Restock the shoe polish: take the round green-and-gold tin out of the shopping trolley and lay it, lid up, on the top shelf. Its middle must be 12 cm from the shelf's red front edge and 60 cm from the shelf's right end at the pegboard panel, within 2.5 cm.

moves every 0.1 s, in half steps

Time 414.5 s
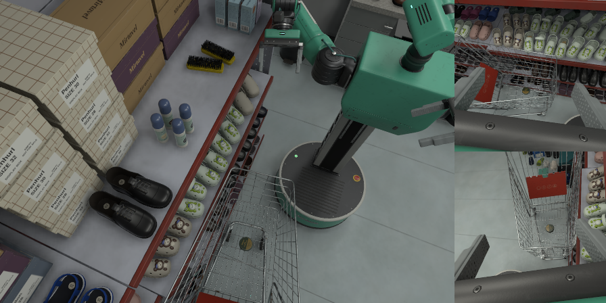C562 R547696427495561421401508512110e564710549 L627670356418558505524527593110e717703307

R504498501 L504498501
R504494501 L503494503
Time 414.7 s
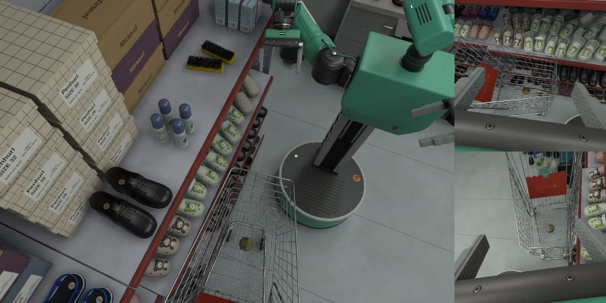C562 R547696427495561421401508512110e564710549 L627670356419558505525526593110e717703307

R503484503e500484500 L503484503e500486500
R502470502e500470500 L503470503e500472500
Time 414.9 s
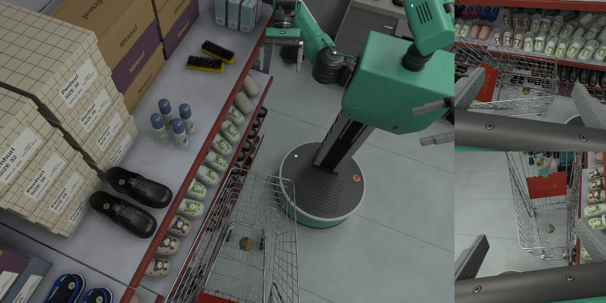C562 R547693427495561421401508512110e564708548 L627667356419558505525526593110e717702307

R503456503e498458500 L504458501e500460500
R504446501e495452497 L504448501e500452500
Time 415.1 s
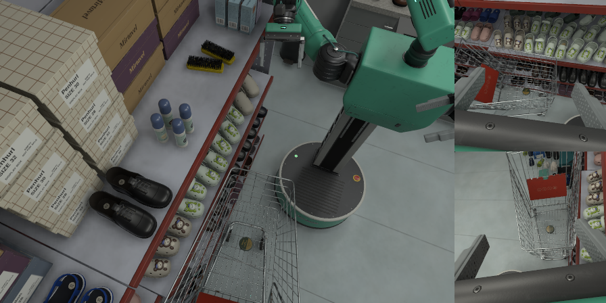C562 R547688427495561421401508512110e564704548 L627662356419558505525526593110e717697307

R504446501e497450497 L504446501e498452502
R504460501e498462500 L503460503e498462500
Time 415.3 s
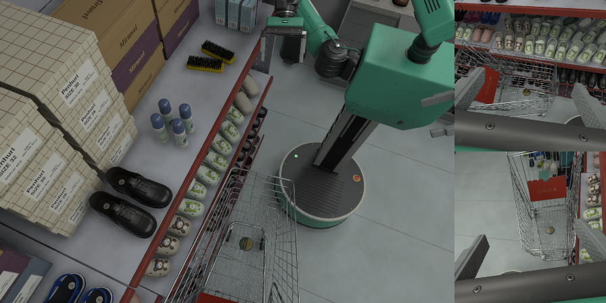C562 R547683427495561421401508512110e564699548 L627657356419558505525527593110e717692307

R503460503e498462500 L503462503e500464500
R504460501e500460500 L504460501e502462500
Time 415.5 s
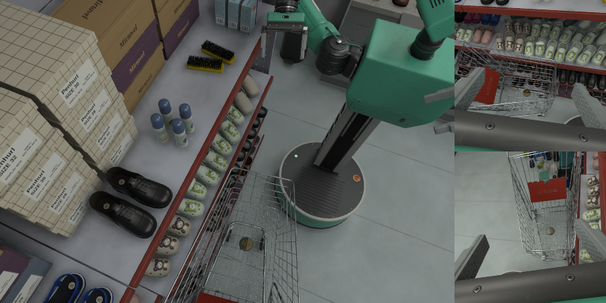C562 R547679427495561421401508512110e564695548 L627653356419558505525527593110e717688307

R504464501e500462500 L504462501e500466500
R504462501e498464500 L504464501e500466500
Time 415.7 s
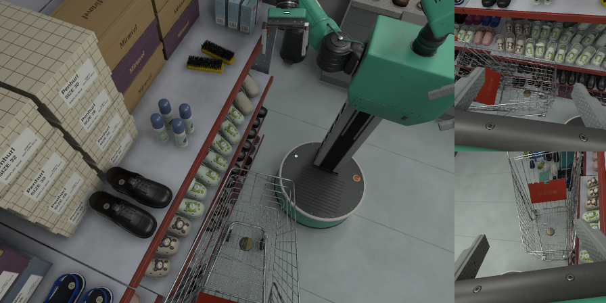C562 R547676427495561421401508512110e564691548 L627650356419558505525526593110e717684307

R503464503e500466500 L503464503e500466500
R503464503e500466500 L503464503e500466500
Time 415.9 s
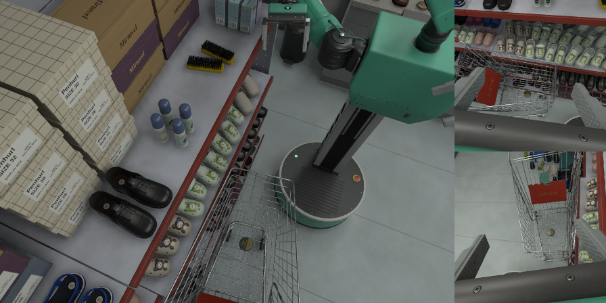C562 R547672427495561421401508512110e564687548 L627646356419558505525526593110e717680307

R503466503e500466500 L503466503e500468500
R502464500e498464500 L504466501e500468500
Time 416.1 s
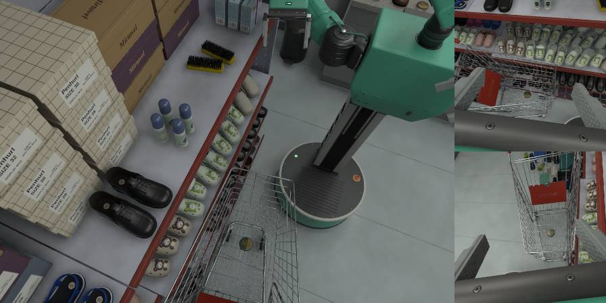C562 R547668427495561421401508512110e564684548 L627642356419558505525526593110e717677307

R504466501e498466500 L504468501e500470498
R504472501e503468503 L504472501e502472498
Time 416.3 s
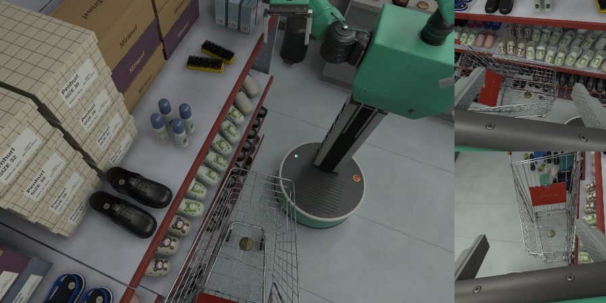C562 R547665427495561421401508512110e564680548 L627639356419558505525526593110e717673307

R503484503e503480503 L503484503e504482499
R503494503e502494502 L503494503
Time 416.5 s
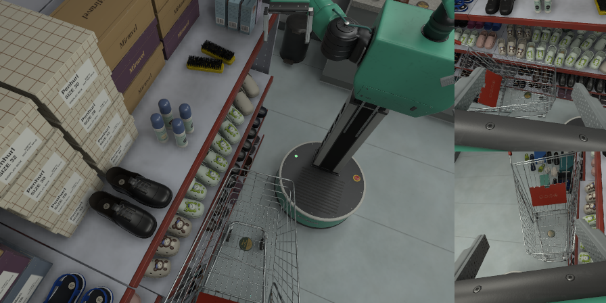C562 R547664427495561421401508512110e564678549 L627638356419558505525526593110e717671307

hold
hold
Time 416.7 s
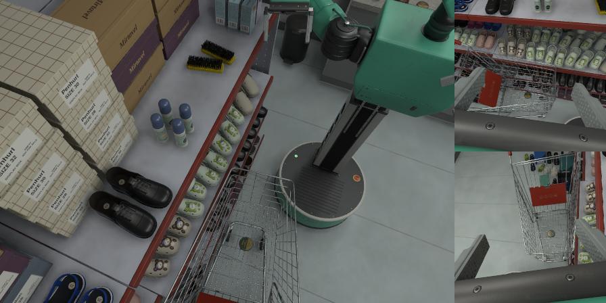C562 R547664427495561421401508512110e564678549 L627638356419558505525526593110e717671307

hold
R502502490498498498490e473510490
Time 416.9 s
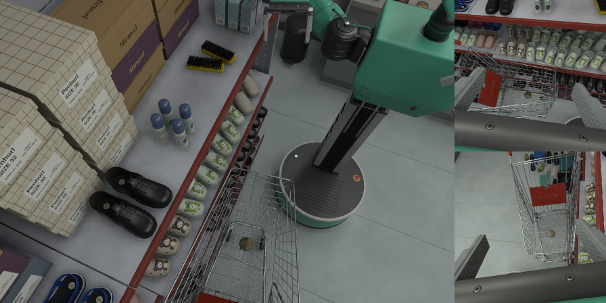C562 R547664426495561421401508512110e564678549 L627638356419558505525526593110e717671307

R501508476495496493500e449520479
R501518457495494487500e443514478
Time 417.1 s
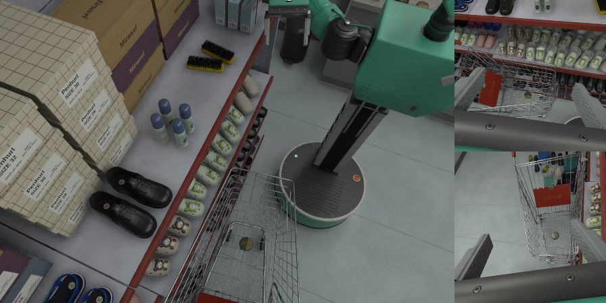C562 R547665423499560420401512510100e559680547 L627637356419558505525527593110e717671307

R498524442494492482500
R498532424491490476500
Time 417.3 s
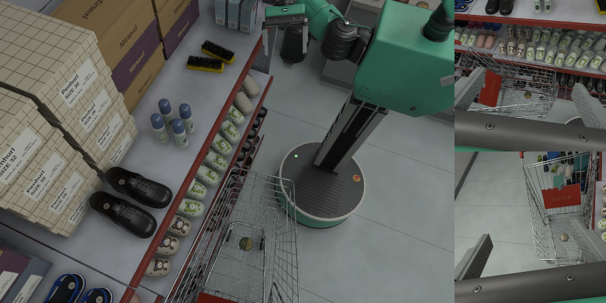C562 R546668416506558418402519506100e554680544 L627638356419558505525526593110e717671307

R497540409488490471500e437476460
R496546403488490471500e430476452
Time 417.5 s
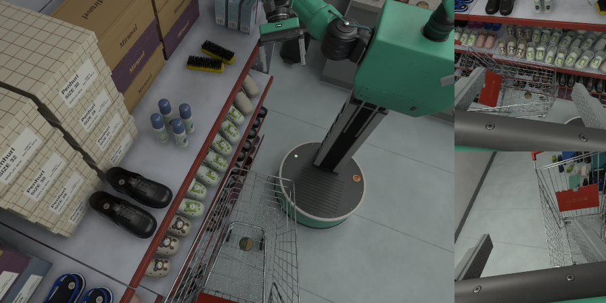C562 R546673406516553416405531501100e547677540 L627637356419558505525527593110e717671307

R496548403490490471500
R494548405490490471500
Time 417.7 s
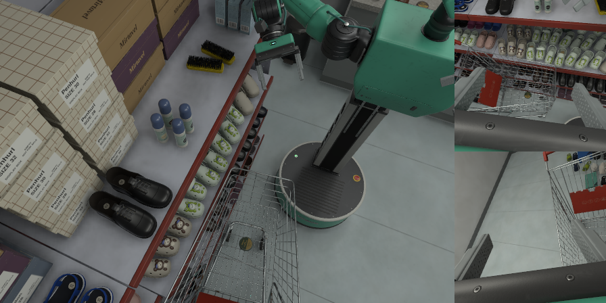C562 R545678395525548416409541496100e538676534 L627637356419558505525527593110e717671307

R492550404492492472500
R491554406494494472500
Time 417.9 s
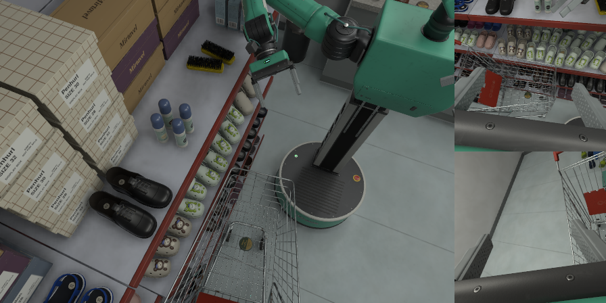C562 R544684385532542415414550492100e529676526 L627637356419558505525527593110e717671307

R493556407495494474500
R493558409497494477500
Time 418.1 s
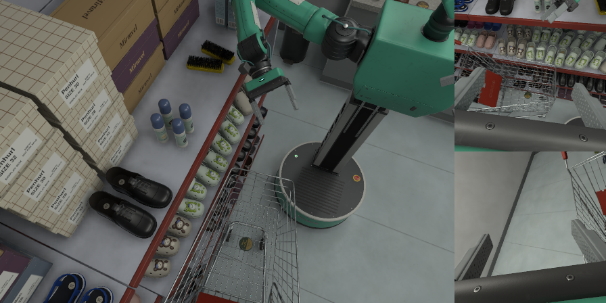C562 R542690375538538416419558489100e521677517 L627637356419558505525527593110e717671307

R492560410499496477500
R490564412503498478500
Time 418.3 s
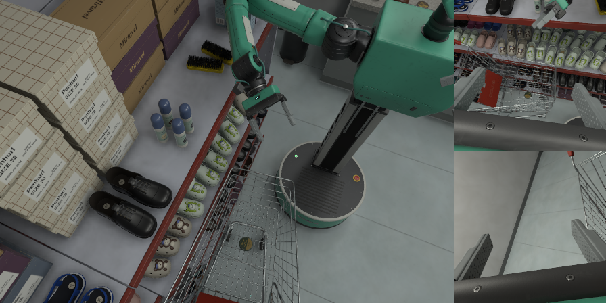C562 R541697365543534416425565488100e514680507 L627637356419558505525527593110e718671307

R489566416504500480500
R489570418506500483500
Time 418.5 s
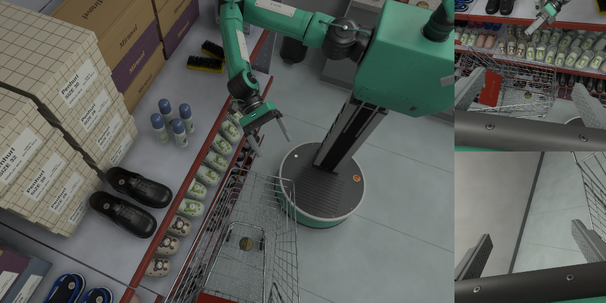C562 R540705356545533417430570489100e509683497 L627637356419558505525527593110e718670307

R488574420507502485500
R490578424511504486500
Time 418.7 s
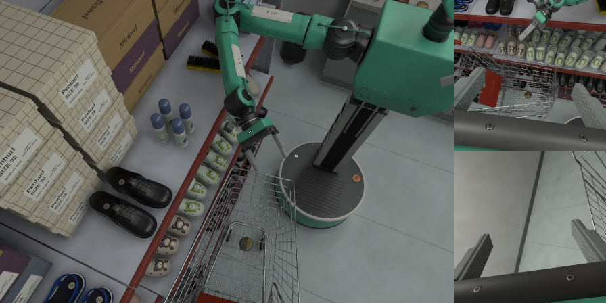C562 R538713348547533418434574492100e505687488 L627637356419558505525527593110e718670307

R489580426515504489500
R488584430518506492500
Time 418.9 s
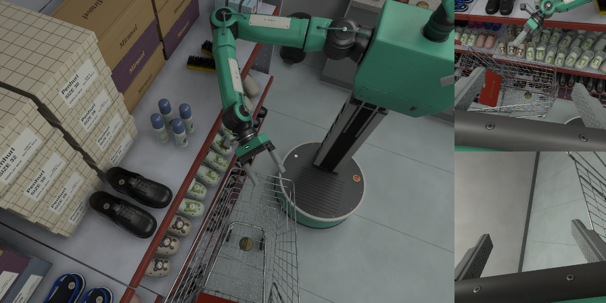C562 R537722340547535419437578497100e503691479 L627637356419558505525527593110e718670307

R487588434521508496500e487528417
R486594440523510499500e490520420
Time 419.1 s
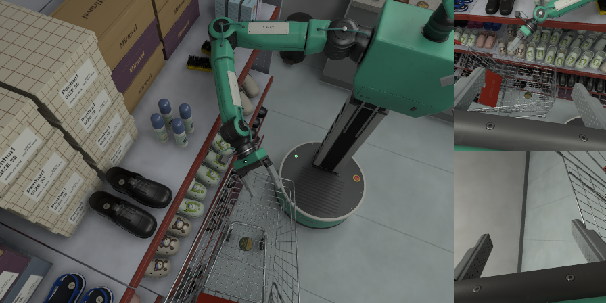C562 R535732333546541421438578505100e501694470 L627637356419558505525527593110e718670307

R487596446526512502500e493512417
R486602452530514504500
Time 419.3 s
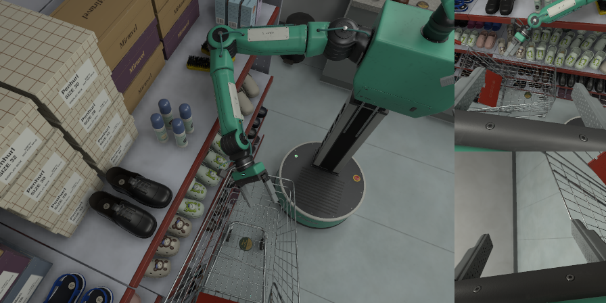C562 R533743327542549424438577516100e501696462 L627638356419558505525526593110e717671307

R487602456531516507500
R488602463533518509500
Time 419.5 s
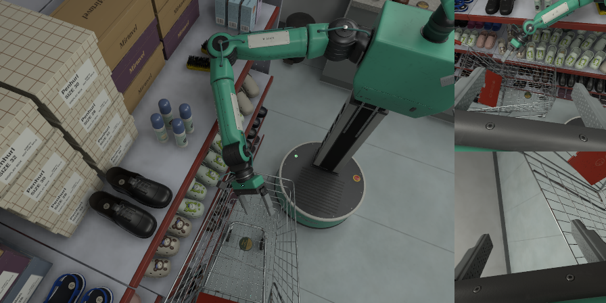C562 R532754322537559428438573528100e500696453 L627637356419558505525527593110e717670307

R488600469532518511500
R487598475532520513500
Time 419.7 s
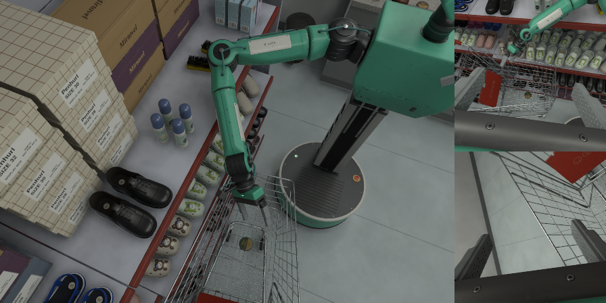C562 R530765319530568433437567540100e501696445 L627637356419558505525527593110e717670307

R488596479532522515500
R490594481529522516500
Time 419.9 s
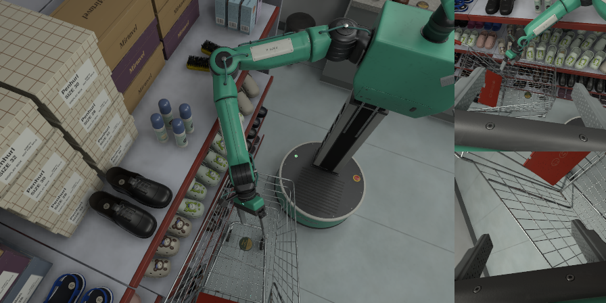C562 R529776316521577440438558552100e502695436 L627637356419558505525527593110e717670307

R491594484527522518500e525508413
R490592488526522520500e529512414
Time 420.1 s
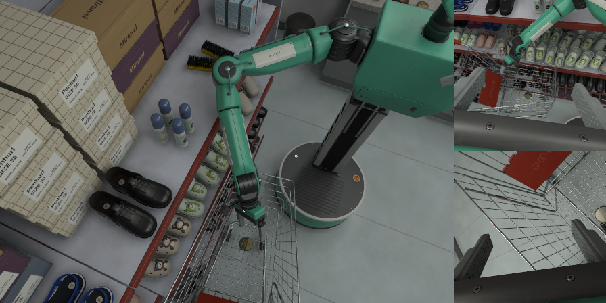C562 R527786314511584446439548562100e504696428 L627637356419558505525527593110e717670307

R492592490526524520500e534524415
R495596495524524520500e537536420
